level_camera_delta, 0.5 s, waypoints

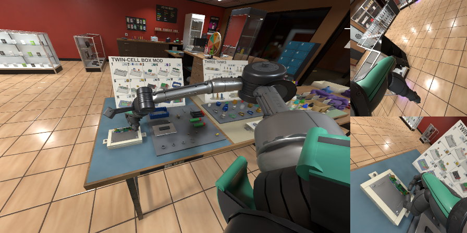R -157 364 396, -4 100 4, -61 -5 79, 4, tips 18 34 106, 20 60 108, 6 44 72, -10 40 65, -21 40 59. L -543 102 -3, 0 100 0, 95 0 -31, 96, tips 15 12 123, 21 -106 124, 4 -106 125, -13 -107 122, -28 -104 102. Base. Head -40 30. Camera 400, 5 59 81, 100 -9 0

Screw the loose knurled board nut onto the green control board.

R500500500500500500496t495508499i504490498m500500499r500500500l500500500 L500500500
